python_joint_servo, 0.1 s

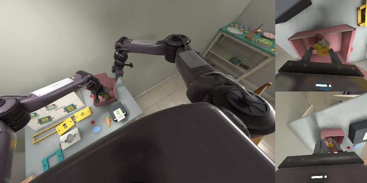R joints 80 27 -96 65 -62 10 48, 601 -100 146, 6 34 -94, -99 16 0, 2. L joints 78 14 -108 69 -55 -10 119, 559 36 65, 19 -9 -98, 44 90 0, 58. Torso joints 845. Base. Camera 117 -32 727, 44 -24 -86, -47 -88 0
right.servo_j([1.396, 0.472, -1.670, 1.131, -1.081, 0.169, 0.830])
right.gripper.move(0.002)
left.servo_j([1.354, 0.245, -1.893, 1.211, -0.962, -0.179, 2.082])
left.gripper.move(0.058)
torso.move(0.845)
base.move(0.000, 0.000, 0.000)

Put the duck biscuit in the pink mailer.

right.servo_j([1.396, 0.473, -1.669, 1.132, -1.081, 0.169, 0.830])
right.gripper.move(0.004)
left.servo_j([1.316, 0.220, -1.920, 1.148, -0.912, -0.170, 2.040])
left.gripper.move(0.055)
